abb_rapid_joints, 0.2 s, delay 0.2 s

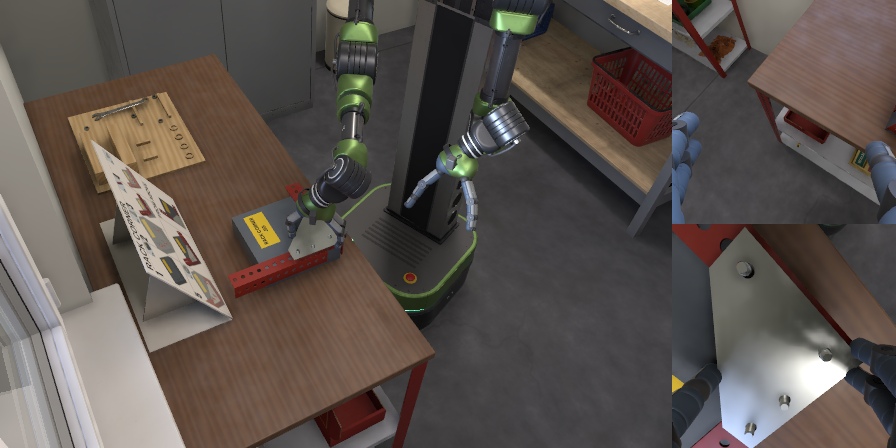R joints -35 54 34 -39 -94 -86, 649 99 71, -5 -2 -100, -49 87 1, 98, tips 0 -58 145, 12 59 147, -12 55 147. L joints 28 3 134 49 -108 80, 511 338 214, 62 16 -77, 12 -99 -11, 126, tips 0 75 145, 12 -74 147, -12 -74 147. Torso joints 619. Base. Camera 1429 723 1229, -54 -39 -74, -63 78 4
T_ROB_R: MoveAbsJ [-35.2,53.6,33.9,-39.0,-93.7,-85.8], vmax, fine, tool0;
T_ROB_R: g_MoveTo 97.9;
T_ROB_R: Set_thumb [0.0,-57.8,145.3];
T_ROB_R: Set_index [11.5,59.2,146.6];
T_ROB_R: Set_middle [-11.5,55.2,146.5];
T_ROB_L: MoveAbsJ [28.1,3.0,134.1,48.5,-108.0,80.3], vmax, fine, tool0;
T_ROB_L: g_MoveTo 126.1;
T_ROB_L: Set_thumb [0.0,75.2,145.4];
T_ROB_L: Set_index [11.5,-74.1,146.5];
T_ROB_L: Set_middle [-11.5,-74.1,146.5];
Set_torso [619.0];
Set_base [0.0,0.0,0.0];

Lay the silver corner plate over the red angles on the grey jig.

T_ROB_R: MoveAbsJ [-35.3,53.8,33.3,-39.0,-93.5,-85.5], vmax, fine, tool0;
T_ROB_R: g_MoveTo 106.2;
T_ROB_R: Set_thumb [0.0,-62.6,145.2];
T_ROB_R: Set_index [11.5,63.7,146.4];
T_ROB_R: Set_middle [-11.5,60.1,146.3];
T_ROB_L: MoveAbsJ [28.1,3.0,134.1,48.6,-108.0,80.3], vmax, fine, tool0;
Set_base [0.0,-0.1,0.0];
